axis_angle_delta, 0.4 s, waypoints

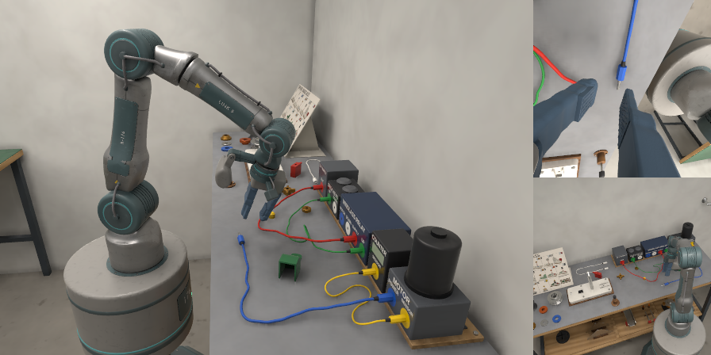R 359 -11 100, -31 21 -93, -95 -14 29, 34. Base. Camera 425 -893 586, -2 92 -40, 100 2 0

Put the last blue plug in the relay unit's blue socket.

position: -1.0 -1.6 -0.1; rotation: -0.11 0.11 0.99 5.1
base: 0.0 0.0 0.0
